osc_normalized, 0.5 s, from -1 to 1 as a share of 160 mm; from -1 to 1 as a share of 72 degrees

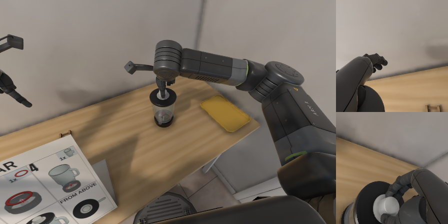R 482 -60 198, 2 -1 -100, 100 -9 2, 27, tips 15 26 124, 24 67 125, 7 69 125, -10 43 56, -22 42 51. L 475 432 250, 0 0 -100, -70 -72 0, 96, tips 16 27 114, 21 -121 114, 4 -121 116, -12 -122 112, -28 -116 94. Base. Head -10 49. Camera 71 -11 547, 65 -11 -76, -17 -99 0

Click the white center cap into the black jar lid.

[-0.004, -0.003, -0.030, 0.001, -0.005, 0.000, 0.76, 0.005, 0.040, -0.018, -0.004, -0.025, -0.007, -0.005, -0.019, -0.007, 0.000, 0.000, 0.000, 0.000, 0.000, 0.000, -0.003, 0.000, 0.001, 0.000, 0.000, 0.000, -0.99, 0.000, 0.000, 0.000, 0.000, 0.000, 0.000, 0.000, 0.000, 0.000, 0.000, 0.000, 0.000, 0.000, 0.000, 0.000, 0.000, 0.000, 0.000, 0.000, 0.000]
